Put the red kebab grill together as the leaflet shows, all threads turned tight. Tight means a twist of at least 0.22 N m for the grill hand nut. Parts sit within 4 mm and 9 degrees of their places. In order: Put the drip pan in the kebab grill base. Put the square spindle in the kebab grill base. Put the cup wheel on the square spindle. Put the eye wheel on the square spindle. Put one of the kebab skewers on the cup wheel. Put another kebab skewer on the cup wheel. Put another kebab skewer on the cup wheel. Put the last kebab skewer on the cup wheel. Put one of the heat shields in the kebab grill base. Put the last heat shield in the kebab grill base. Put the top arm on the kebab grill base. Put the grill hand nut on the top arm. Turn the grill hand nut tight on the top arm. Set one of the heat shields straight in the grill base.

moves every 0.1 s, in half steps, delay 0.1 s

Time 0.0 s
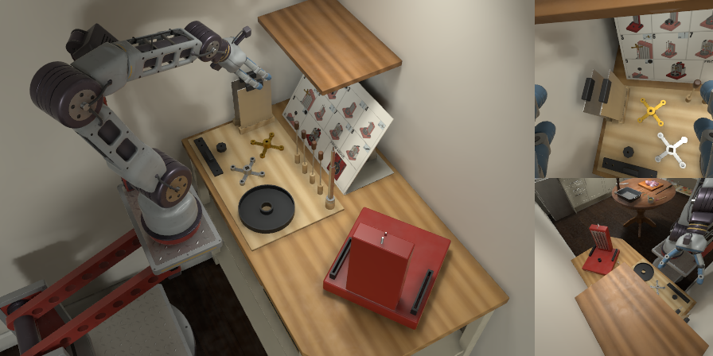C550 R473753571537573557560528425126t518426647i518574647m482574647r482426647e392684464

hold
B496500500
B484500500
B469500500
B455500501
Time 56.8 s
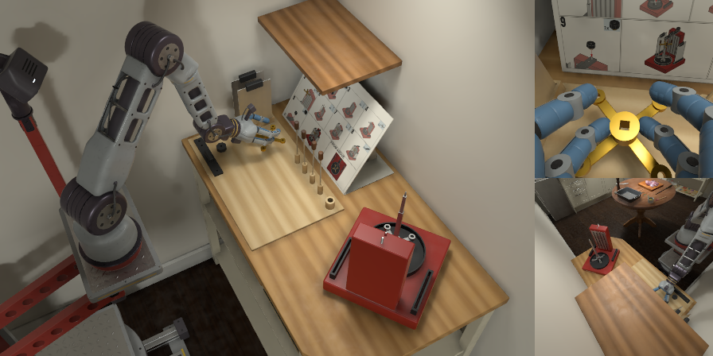C550 R485831580569556546556500417043t518470646i518530647m482520650r482481650e422707528

R524446409500520500500
R524448407500520500500
R525446406498520501500
R528446407498520501500
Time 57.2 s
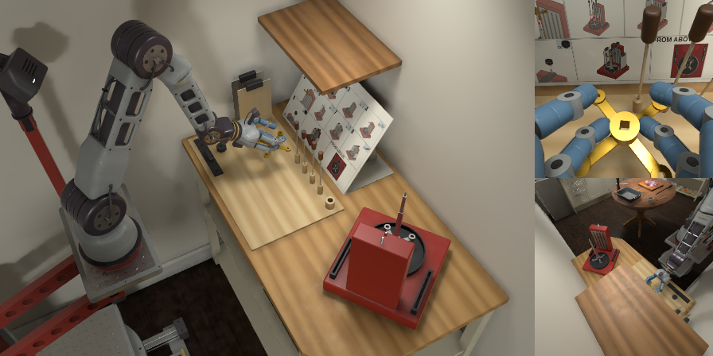C550 R491818559575557535543500410043t518470646i518530647m482520650r482481650e418695511

R528446407500520500500
R533448410500520500500
R536446411500522500500
R544446414500522500500
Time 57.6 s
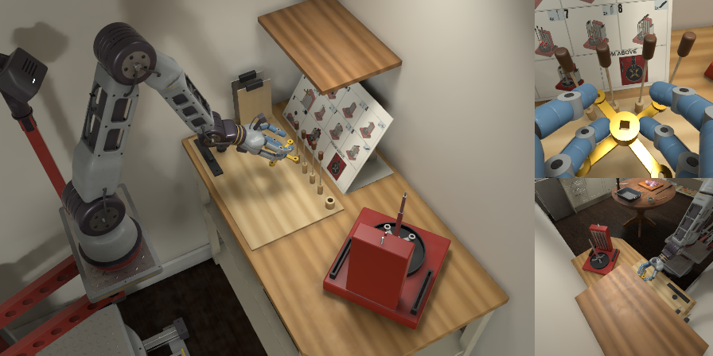C550 R499807539579557524529500404043t518470646i518530647m482520650r482481650e412687498

R549446416498522501500
R557448420498522501500
R558448423500520500500
R564448428500520500500
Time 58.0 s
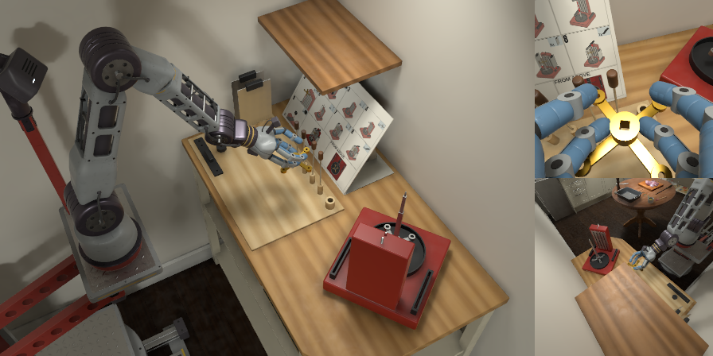C550 R509797524581557513516500401043t518470646i518530647m482520650r482481650e409684490

R569450430500522500500
R572450433500522500500
R575450434500520500500
R579450439497520499500
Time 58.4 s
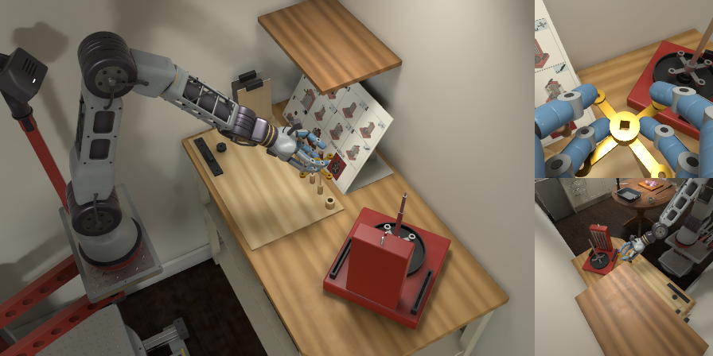C550 R525785507582557500500500400043t518470646i518530647m482520650r482481650e409684484

R580452441497520499500
R581454443500520500500
R582452442500520500500
R585452443500520500500
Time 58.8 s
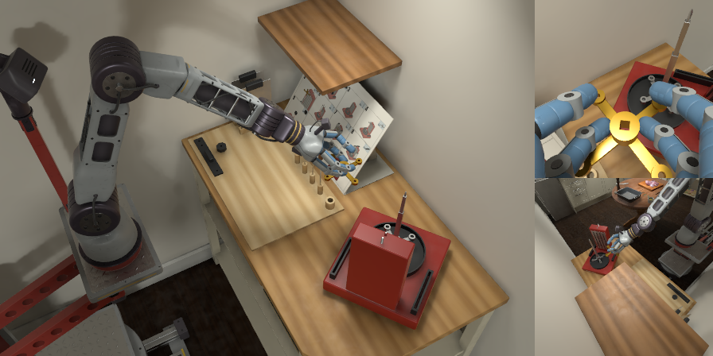C550 R540777496581558489487500401043t518470646i518530647m482520650r482481650e413685483

R585452443499520498500
R583454444499520498500
R576456449498520501500
R562468456498516501500
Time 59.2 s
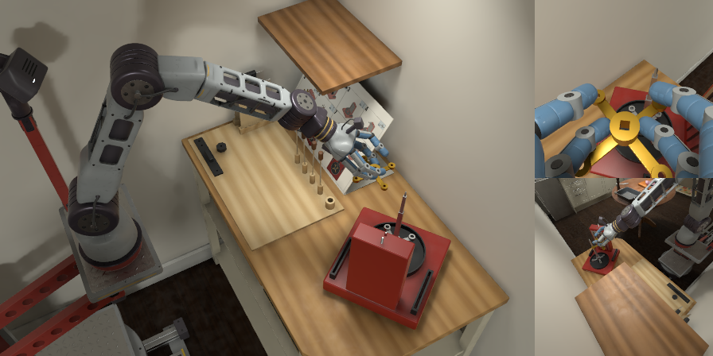C550 R560766483578558476471499404043t518470646i518530647m482520650r482481650e426690481

R546482469499510498500
R529496480499506498500
R515506490
R506508498500502500500
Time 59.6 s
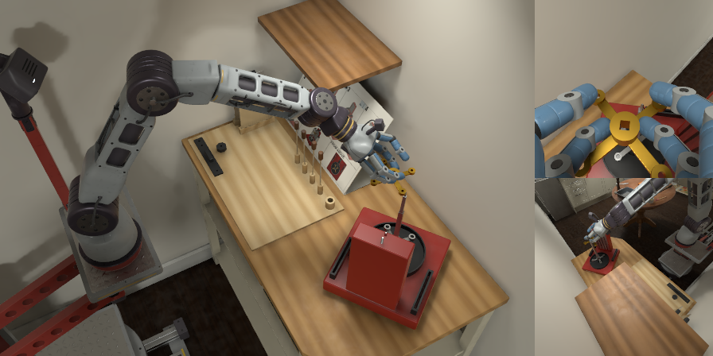C550 R566764478577558472466499406043t518470646i518530647m482520650r482481650e430693481

hold
hold
hold
R510500487
R519500473500502500500
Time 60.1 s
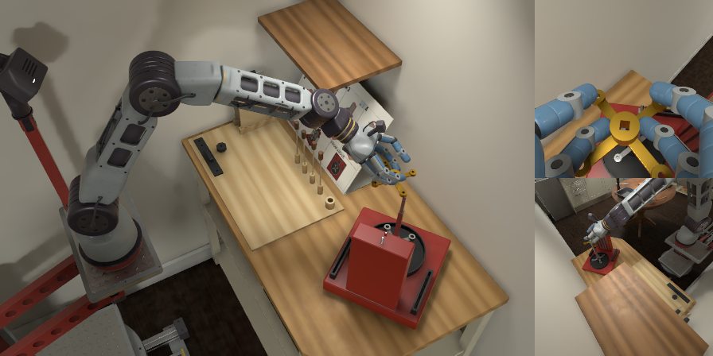C550 R567765478577558471466499406043t518470646i518530647m482520650r482481650e431694481

R527502464
R527500466498504501500
R521504472
R513508484
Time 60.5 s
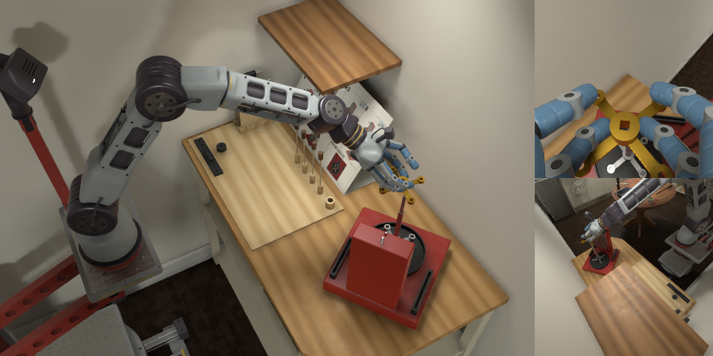C550 R572765471576558469464498407043t518470646i518530647m482520650r482481650e436697479

R505514491
R502518499
R500520500
R500520500
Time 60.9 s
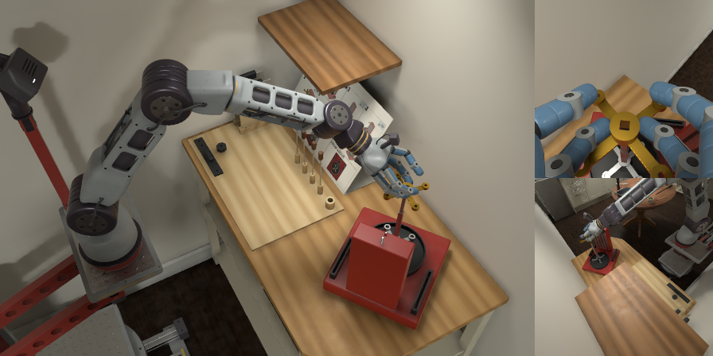C550 R573768469576558469464498407043t518470646i518530647m482520650r482481650e438698479

R500514500
R500506500501500502500
R500500500
hold
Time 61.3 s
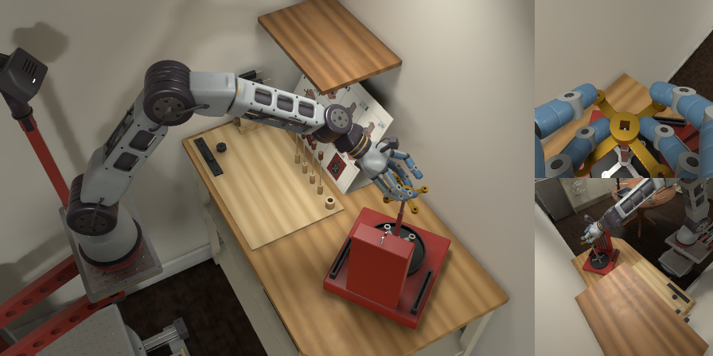C550 R574771469575558470464498407043t518470646i518530647m482520650r482481650e439699479

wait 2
R498500501
R498502501
R500506500
R500512500
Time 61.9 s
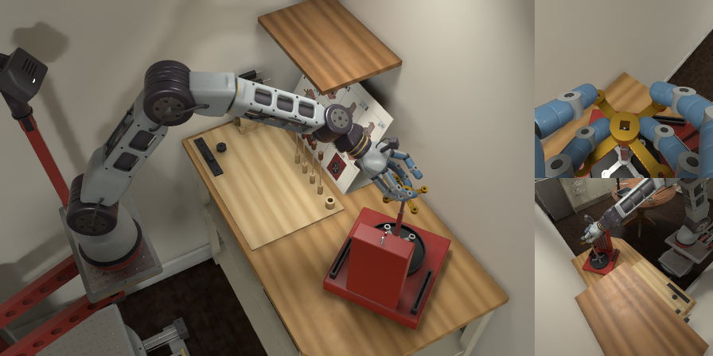C550 R573771469575558470464498407043t518470646i518530647m482520650r482481650e439699479

R500512500
hold
R500502500
hold
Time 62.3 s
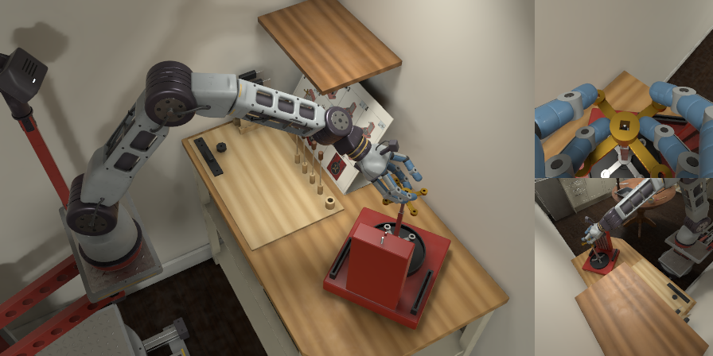C550 R574773469575558470464498407043t518470646i518530647m482520650r482481650e439699479

hold
R500518500
R500538500
R500554500
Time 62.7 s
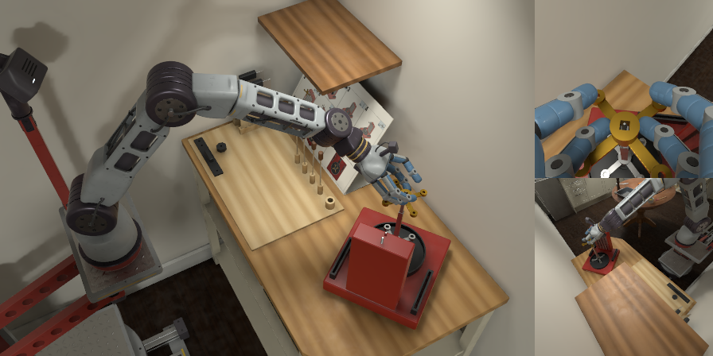C550 R573776469575558469464498407043t518470646i518530647m482520650r482481650e440699479

R500554500
R500550500
R500534500
R498518501
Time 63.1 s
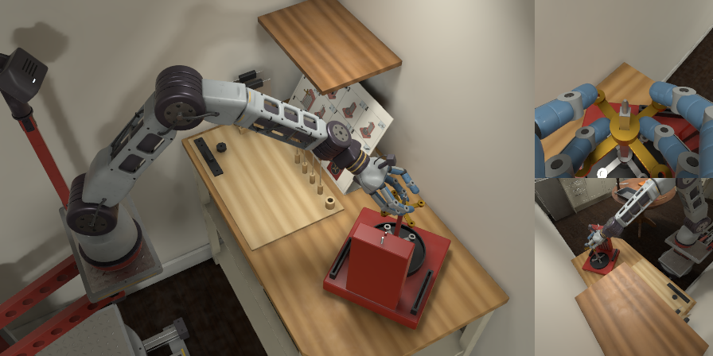C550 R574786469575558470464498407043t518470646i518530647m482520650r482481650e444703479

hold
hold
hold
Rm500513500r500488500
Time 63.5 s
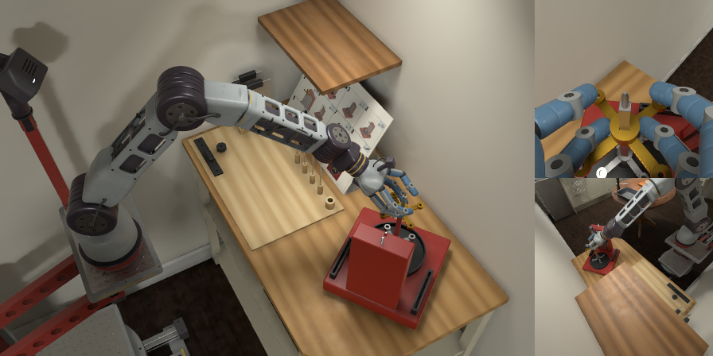C550 R573788469575558470464498407043t518470646i518530647m482520650r482481650e444703479

Rm500512500
Rm500512500r500488500
Rm500507499r500491499
Rm500501498r500497498
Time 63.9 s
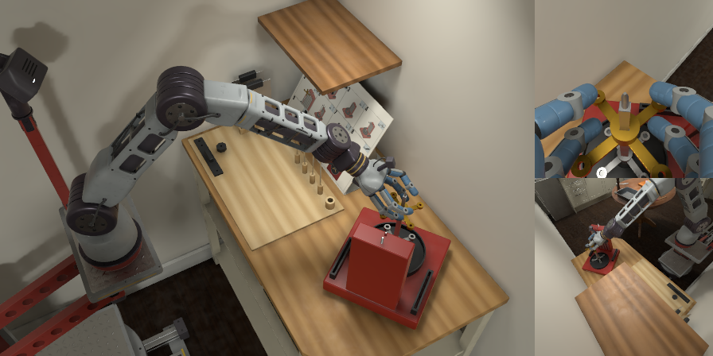C550 R573787469575558470464498407043t518470646i518530647m482532650r482469650e444703479

Rm500500498r500500498
Rm500499498r500501498
hold
Rm500500499
Rm500500499
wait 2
R483486507t500503501i500496500m500495500r500504500
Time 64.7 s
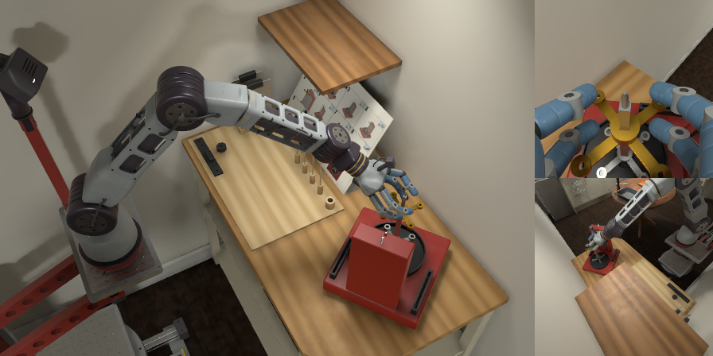C550 R573788469575558470464498407043t518470646i518530647m482531647r482469647e444703479

R465474514t500505500i500495500r500506500
R451464523500498500500t500505500i500495500m500495500
R450472526500494504500t500502499i500498499r500502499
R458482529500488506500t500506499i500491498m500491498r500509498
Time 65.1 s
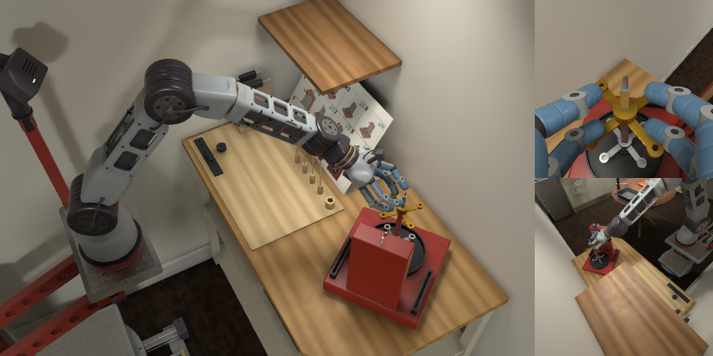C550 R565782473575559471465498406033t518475646i518525647m482526647r482474647e436697480

R467498530500482506500t500501500i500499500m500498500r500502500
R463508538499472509500t500502500i500496499m500495499r500504499
R456512547499466509500t500498501i500503501m500502501r500498501
R452512553501462508500
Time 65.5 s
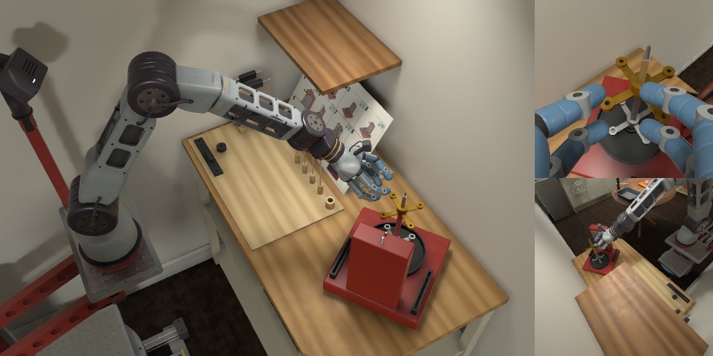C550 R558782480576562482480496402027t518478646i518521646m482521646r482478646e431693480

R451516556501460508500
R451514556502460506500
R451516556502460506500
R449518556503460503500
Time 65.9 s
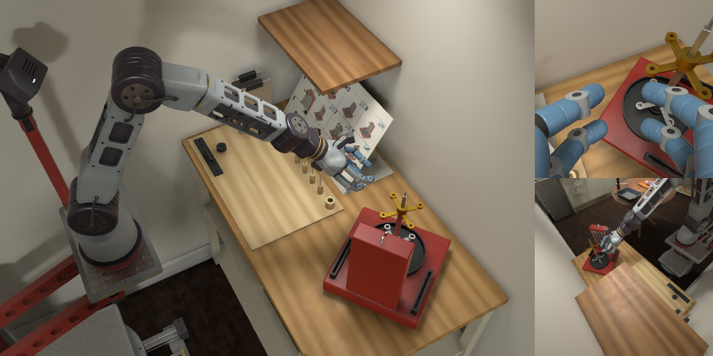C550 R546785494575566506512496401031t518476647i518524647m482523647r482477647e423689479

R449518556503460503500
R449518556504460500500
R449518556506460498500
R450516558506460498500
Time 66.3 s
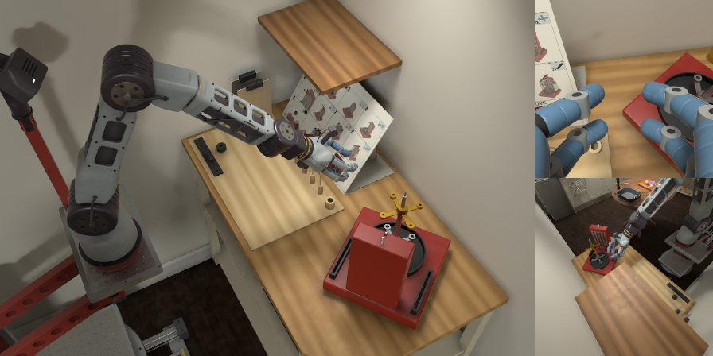C550 R537788505570567526536498407031t518476647i518524647m482523647r482477647e420687478

R448516559505460496500
R449518561506462493500
R452518558508464493500
R459516548508470493500
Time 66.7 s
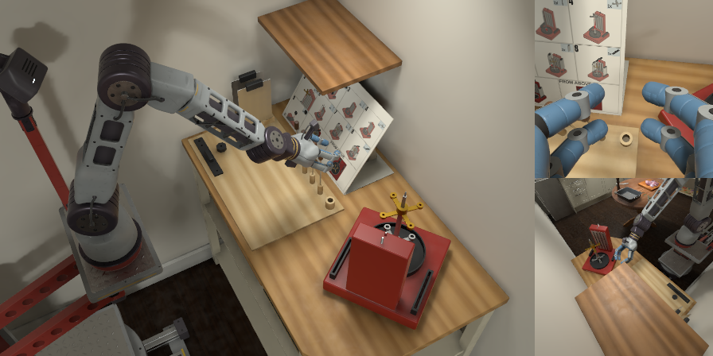C550 R525792520561562549562500422031t518476647i518524647m482523647r482477647e418687478

R468512538506476493500
R483514533505484496500
R496520529504488499500
R509528529
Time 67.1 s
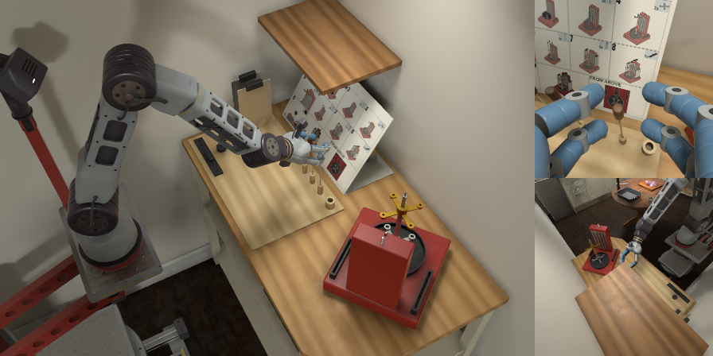C550 R520795527556558559572500431031t518476647i518524647m482523647r482477647e421688480

R514530525502496499500
R510520515
hold
hold
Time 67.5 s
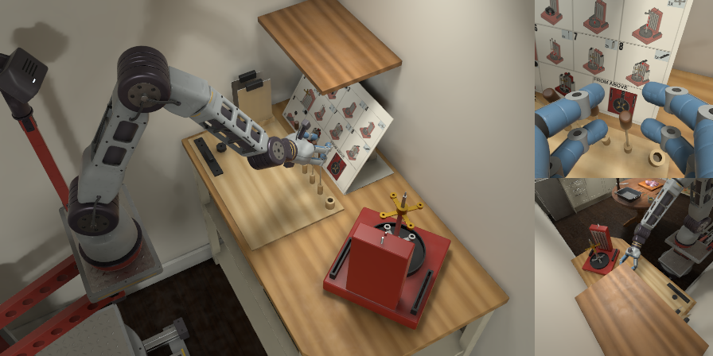C550 R522799531555558560573500432031t518476647i518524647m482523647r482477647e426691481

hold
R509514505
R515528511
R517536517
R515528516499502498500
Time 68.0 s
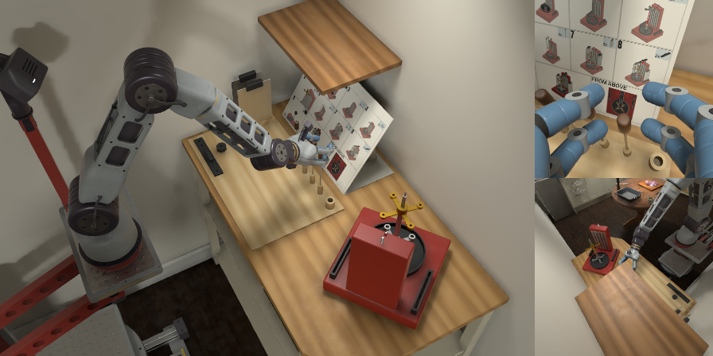C550 R524803533555558560573500432031t518476647i518524647m482523647r482477647e431694483

R511518511
hold
hold
hold
Rt500514500i500491501m500488499r500512499
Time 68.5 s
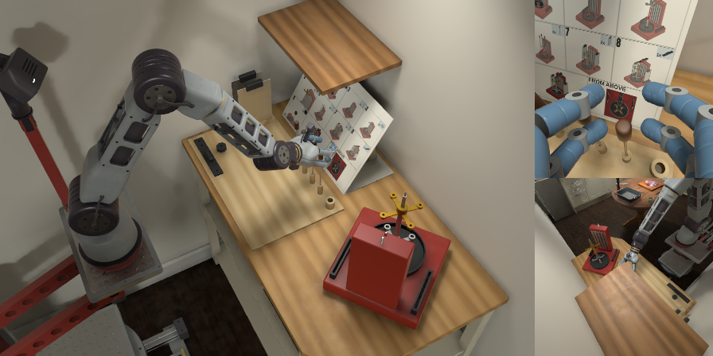C550 R526806534556557559573500431031t518476647i518524647m482523647r482477647e433695484

Rm500484495r500516495
Ri500490500m500483494r500516494
Ri500491499m500484494r500516494
Ri500494499m500483492r500516492
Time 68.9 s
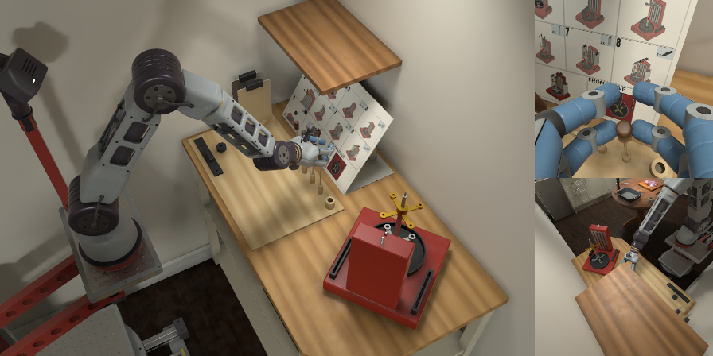C550 R526806534556557559573500431007t518490647i518513647m482513644r482487644e433695484

hold
Rr500516492
hold
hold
R500478500
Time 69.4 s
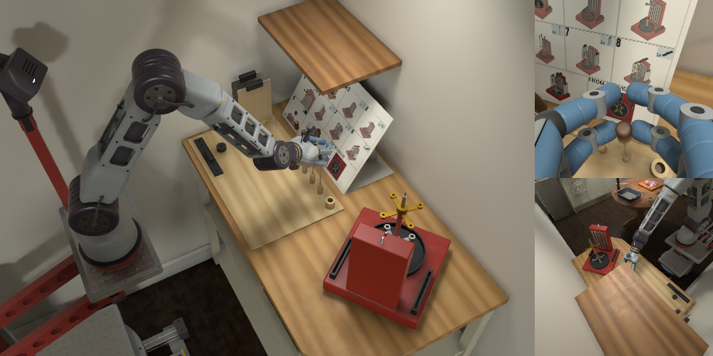C550 R526806534556557559573500431003t518490647i518510647m482512644r482487644e433695484

R500454500
R498430501
R500424500
R506426493
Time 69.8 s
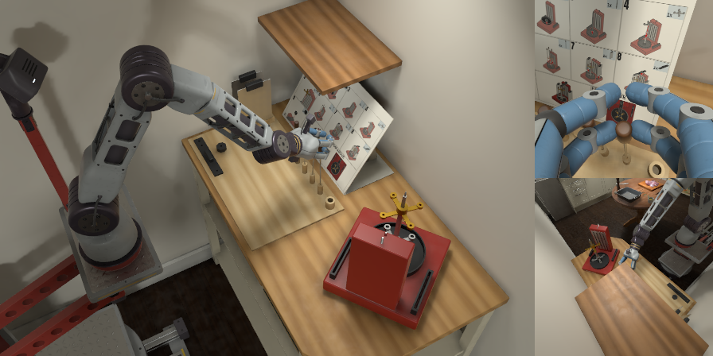C550 R526793534557557559573500431003t518490647i518510647m482512644r482487644e424690482

R519438484500504500500
R539444468501508502500
R555444455501510502500
R569448445498512501500
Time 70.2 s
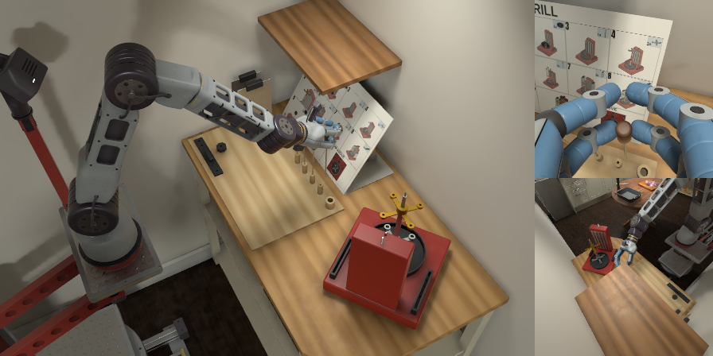C550 R533781528559558557569500428003t518490647i518510647m482512644r482487644e421688479

R575450440498514501500
R577452438500516500500
R577450438500516500500
R575450438500514500500
